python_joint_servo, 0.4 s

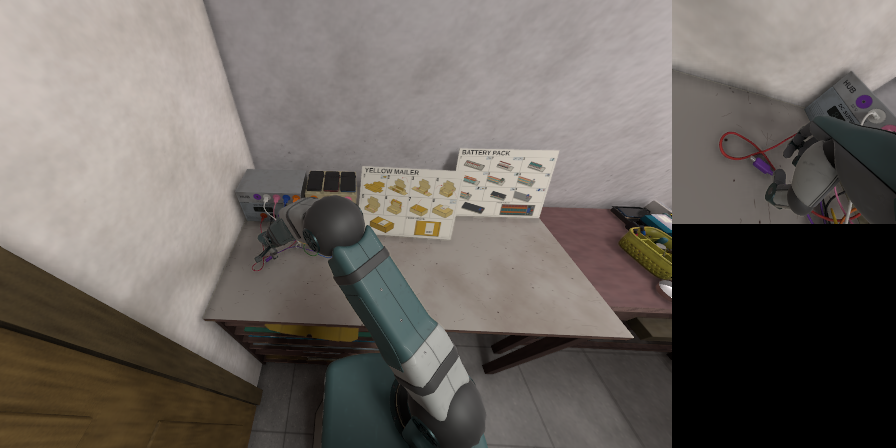R joints -43 48 92 3 0, 521 453 33, 0 0 -100, 73 69 0, 11, tips 18 29 107, 18 66 107, 7 43 74. Torso joints 626. Base. Camera 19 176 757, 68 3 -74, 4 -100 0
arm.servo_j([-0.753, 0.834, 1.612, 0.050, -0.003])
arm.gripper.move(0.011)
arm.move_thumb(0.018, 0.029, 0.107)
arm.move_index(0.018, 0.066, 0.107)
arm.move_middle(0.007, 0.043, 0.074)
torso.move(0.626)
base.move(0.000, 0.000, 0.000)

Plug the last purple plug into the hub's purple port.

arm.servo_j([-0.766, 0.853, 1.648, -0.067, 0.004])
arm.gripper.move(0.009)
arm.move_thumb(0.018, 0.030, 0.106)
arm.move_index(0.017, 0.066, 0.107)
arm.move_middle(0.006, 0.043, 0.074)
